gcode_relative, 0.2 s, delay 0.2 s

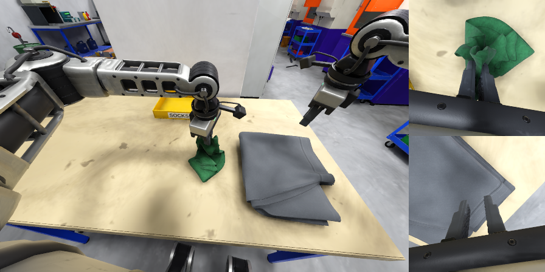R 496 -217 181, 18 2 -98, 85 -50 15, 23. L 427 66 103, 15 -4 -99, -96 21 -15, 7. Base. Head 11 45. Camera 120 16 428, 70 14 -70, 20 -98 0

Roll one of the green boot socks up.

T2 G91 G1 X-10.5 Y3.6 Z-4.4 A0.1 B-0.5 C-2.1 S7.1
